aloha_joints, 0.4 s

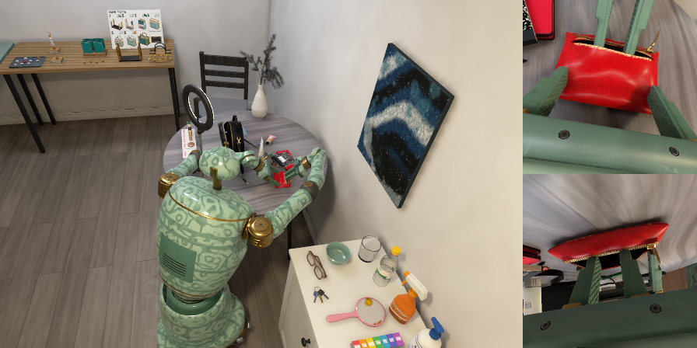R joints 123 19 -105 41 -72 117 39, 686 -119 31, -38 60 -70, -84 -54 -1, 23. L joints 101 21 -73 101 -139 66 4, 654 -75 20, 42 -64 -64, -84 -54 -1, 93. Torso joints 47. Base. Camera -612 -643 1306, 65 34 -68, 51 -86 5
[1.763, 0.361, -1.276, 1.767, -2.433, 1.158, 0.076, 0.84, 2.146, 0.338, -1.829, 0.717, -1.254, 2.044, 0.678, 0.21, 0.047, 0.000, 0.000, 0.000]

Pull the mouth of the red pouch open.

[1.763, 0.357, -1.291, 1.757, -2.430, 1.170, 0.067, 0.86, 2.141, 0.340, -1.822, 0.734, -1.249, 2.024, 0.698, 0.36, 0.046, 0.000, 0.000, 0.000]
